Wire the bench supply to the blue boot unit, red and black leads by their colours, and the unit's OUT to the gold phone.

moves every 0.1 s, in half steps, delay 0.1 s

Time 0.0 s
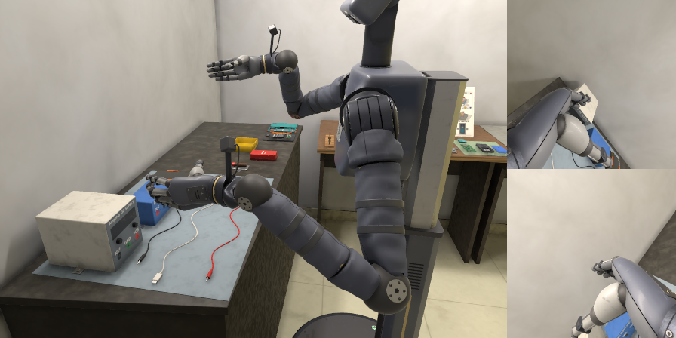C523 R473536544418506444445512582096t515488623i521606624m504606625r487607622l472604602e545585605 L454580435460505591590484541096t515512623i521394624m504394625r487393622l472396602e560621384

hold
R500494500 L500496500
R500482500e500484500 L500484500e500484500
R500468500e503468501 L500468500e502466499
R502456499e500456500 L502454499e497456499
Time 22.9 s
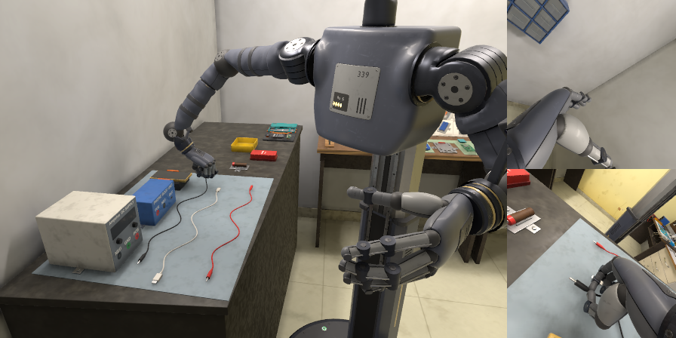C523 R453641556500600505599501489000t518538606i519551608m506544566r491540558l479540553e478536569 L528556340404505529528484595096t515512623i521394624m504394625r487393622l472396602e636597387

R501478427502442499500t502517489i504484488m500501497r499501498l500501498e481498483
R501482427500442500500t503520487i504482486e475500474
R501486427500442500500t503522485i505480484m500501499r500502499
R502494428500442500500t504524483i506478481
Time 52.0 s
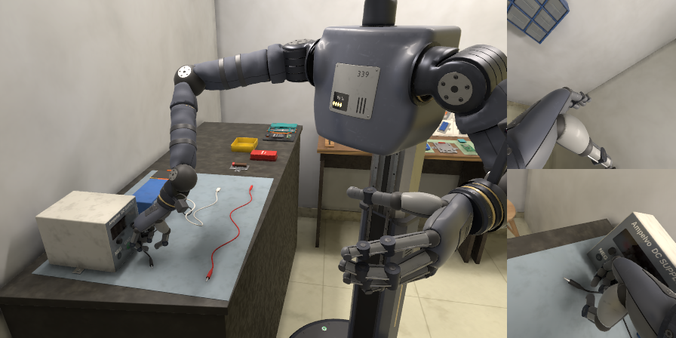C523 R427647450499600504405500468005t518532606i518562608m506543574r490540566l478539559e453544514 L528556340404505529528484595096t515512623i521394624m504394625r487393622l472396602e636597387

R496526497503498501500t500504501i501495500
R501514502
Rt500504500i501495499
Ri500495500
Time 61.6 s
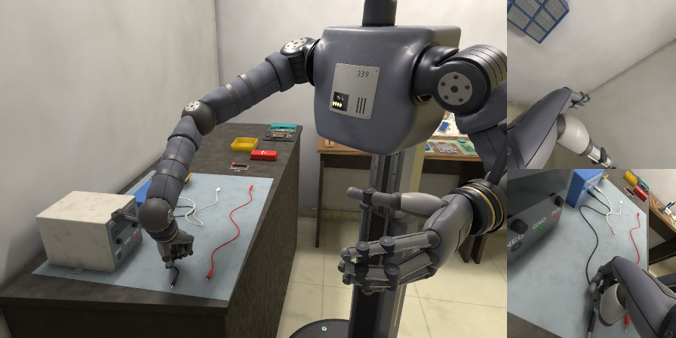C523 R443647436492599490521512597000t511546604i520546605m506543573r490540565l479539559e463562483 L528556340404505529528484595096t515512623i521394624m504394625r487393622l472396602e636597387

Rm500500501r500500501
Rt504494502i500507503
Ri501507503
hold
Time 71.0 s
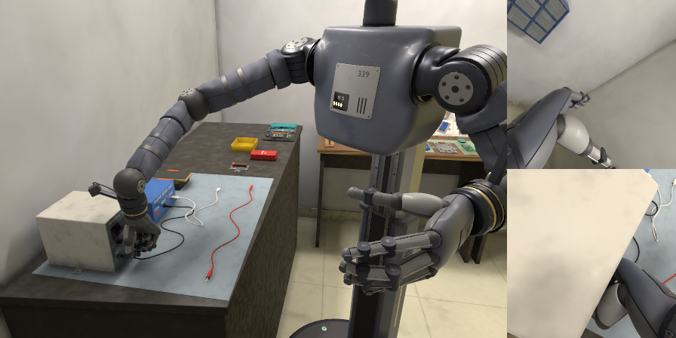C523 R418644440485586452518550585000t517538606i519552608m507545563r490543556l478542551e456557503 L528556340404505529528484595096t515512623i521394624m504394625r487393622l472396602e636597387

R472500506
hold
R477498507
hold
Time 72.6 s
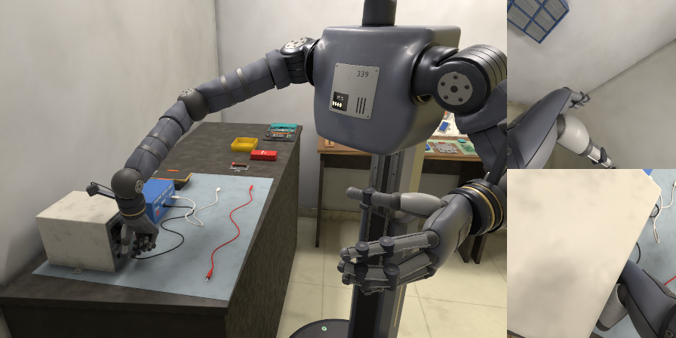C523 R417643440484587452518550585006t518532607i518562608m506543574r490540566l478540558e456557503 L528556340404505529528484595096t515512623i521394624m504394625r487393622l472396602e636597387

R526468514503492501500m500500501l500499501
R540470510507474501500
R552478502514458502500
R559484494519448502500
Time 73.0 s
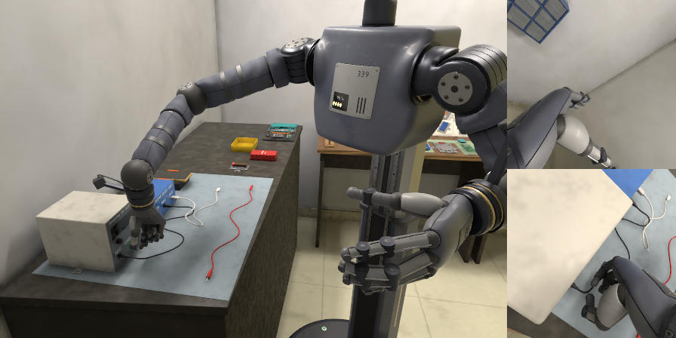C523 R426638442492589456501545589005t518532606i518562608m506543574r490540566l478539559e455553508 L528556340404505529528484595096t515512623i521394624m504394625r487393622l472396602e636597387

R560486492520444504500
R560488492520444504500
R561490493520444504500
R563496493519444507500
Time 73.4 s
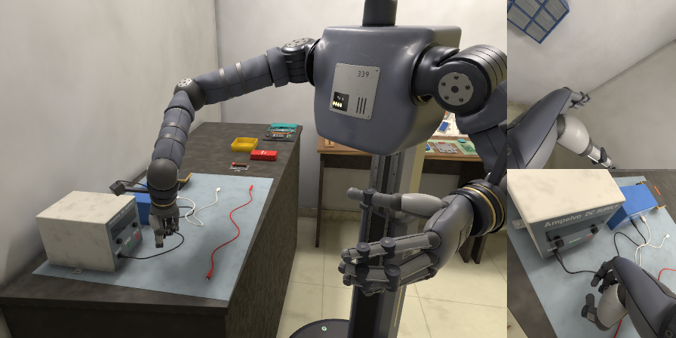C523 R440635441505595469461531587005t518532606i518562608m506543574r490540566l478539559e454550506 L528556340404505529528484595096t515512623i521394624m504394625r487393622l472396602e636597387

R563500493516444510500e499490474
R565504492514444511500e499490474
R565510494515444513500
R565514494513444514500
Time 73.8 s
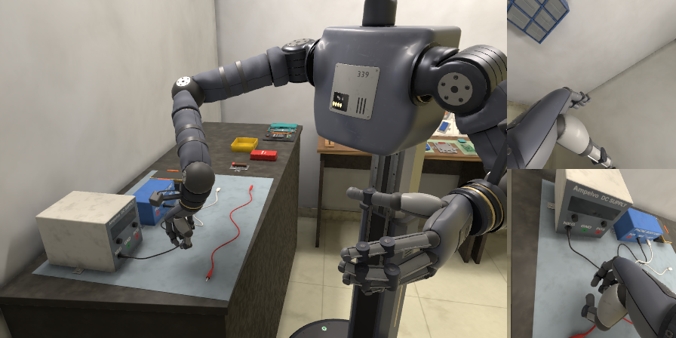C523 R454636440507598483425516565005t518532606i518562608m506543574r490540566l478539559e454549500 L528556340404505529528484595096t515512623i521394624m504394625r487393622l472396602e636597387

R564516494511444515500
R560516496511450515500
R554514497510456513500
R540510497506466508500
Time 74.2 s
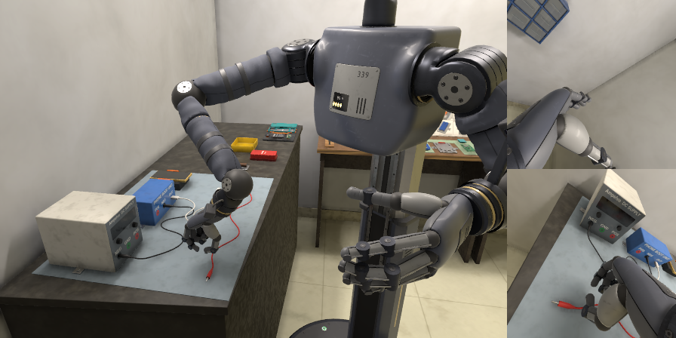C523 R467640439501600494405503532005t518532606i518562608m506543574r490540566l478539559e456551492 L528556340404505529528484595096t515512623i521394624m504394625r487393622l472396602e636597386

R525508497503478505500
R511504499502490504500
hold
R500500500
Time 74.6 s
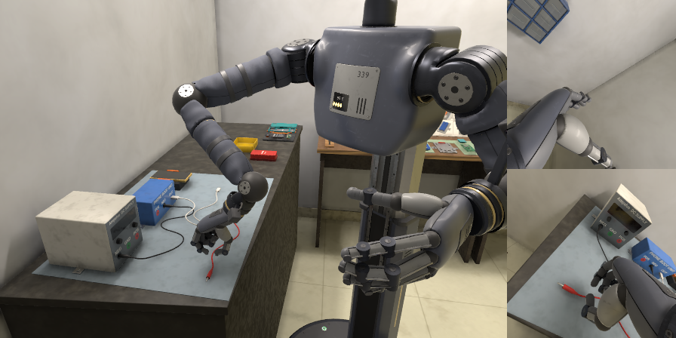C523 R471641439498600495402499522005t518532606i518562608m506543574r490540566l478539559e456551490 L528556340404505529528484595096t515512623i521394624m504394625r487393622l472396602e636597386

hold
R500502500
R497516495
R498530490499498498500
R497538488
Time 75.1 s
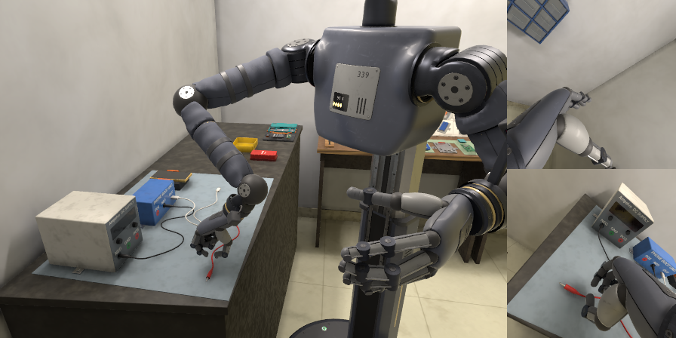C523 R470644437499600495402500521005t518532606i518562608m506543574r490540566l478539559e457553489 L528556340404505529528484595096t515512623i521394624m504394625r487393622l472396602e636597386

R498538490
R499532494
R499524498t500504500i501495500
R500512500
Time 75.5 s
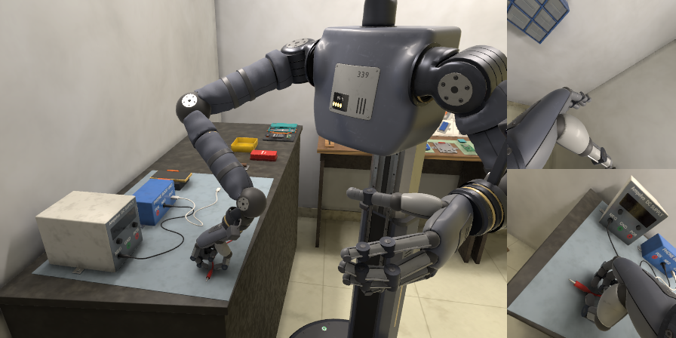C523 R470651436499600495402500521004t518533606i518561608m506543574r490540566l478539559e459557487 L528556340404505529528484595096t515512623i521394624m504394625r487393622l472396602e636597386

Rt500504500i501494500
Ri501494500
Ri501495500
Rt499501500i500495499
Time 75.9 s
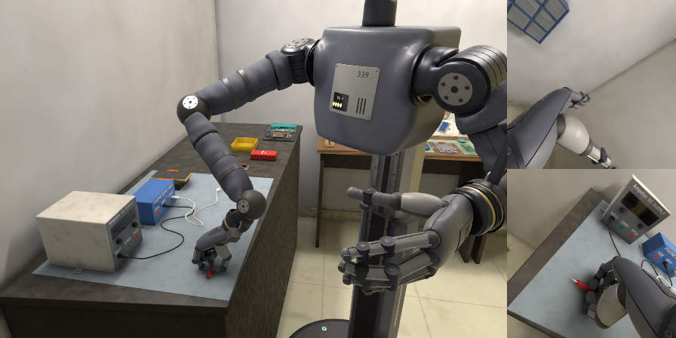C523 R470652436499600495402500521000t518536606i519555608m506543574r490540566l478539559e459558487 L528556340404505529528484595096t515512623i521394624m504394625r487393622l472396602e636597386

Rt500498499i500499499
Rt501508495i501491494m500500498r500500498l501500499
Rt503518488i504483487m500500497r500500497l501500497
Rt503524484i505478483m500500497
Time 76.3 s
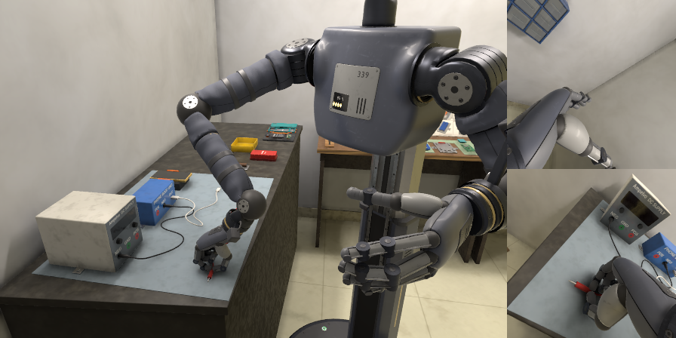C523 R470652436499600495402500521000t518537605i519551607m506543573r490540565l479539558e459558487 L528556340404505529528484595096t515512623i521394624m504394625r487393622l472396602e636597386

R500498500m500500497r500500497
R500480500m500500497r500500497l501501498
R497460504500502500500t503524484m500500497l501501498
R491456509500516500500t503524483i505478482m500500497r500500497l500501498
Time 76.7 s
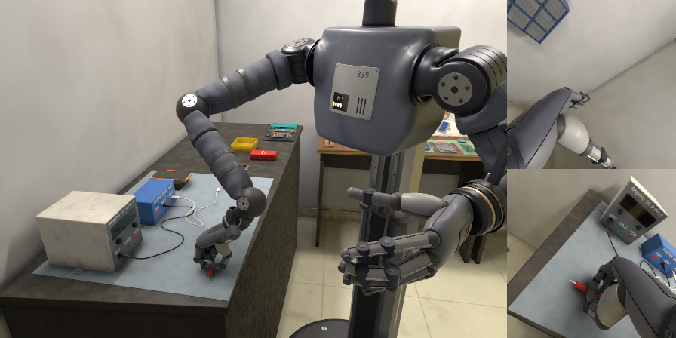C523 R470647436499600495402500522000t518538606i519551608m506543569r490540561l479540555e458555488 L528556340404505529528484595096t515512623i521394624m504394625r487393622l472396602e636597386

R484462514500532500500m500500497r500500497l500500498
R477470522500546500500
R471474527500554500500t504525482i506478481m500500497r500501497l500501498
R470478530500558500500
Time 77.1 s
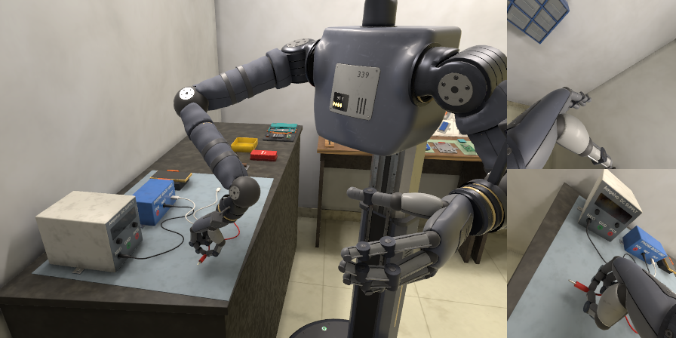C523 R465640441497600495414500552000t518538606i519551608m506543566r490540558l479540553e457554491 L528556340404505529528484595096t515512623i521394624m504394625r487393622l472396602e636597386

R470480530502560499500
R470488530502562499500m500501498r499501499l500501499
R470494530500562500500
R470502530500560500500
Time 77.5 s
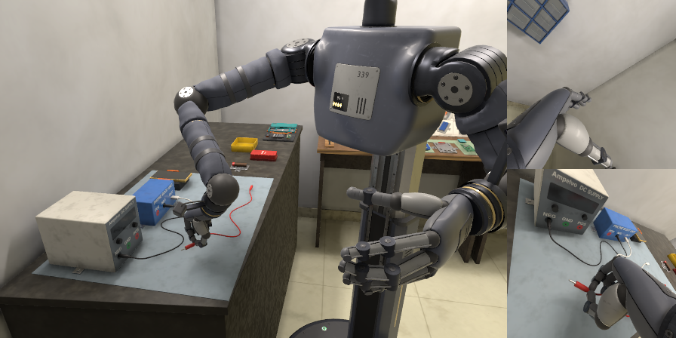C523 R458637447496600497447500585000t518538606i519551608m506544563r490541557l478542551e456555495 L528556340404505529528484595096t515512623i521394624m504394625r487393622l472396602e636597386

R469508528500560500500r500502499
R470516530500560500500
R470522530500560500500
R471524527500556500500
